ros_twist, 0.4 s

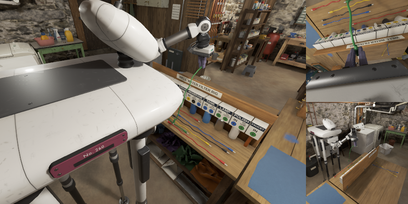R 699 53 1315, 26 -6 -96, -4 100 -7, 11. Base. Camera -38 -396 1625, 52 62 -59, 79 -62 4

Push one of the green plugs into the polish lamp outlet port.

twist: {linear: {x: -0.028, y: -0.288, z: -0.002}, angular: {x: -0.15, y: 0.07, z: -0.01}}
gripper: {position: 0.000}
cmd_vel: {linear: {x: 0.000, y: 0.000}, angular: {z: 0.000}}
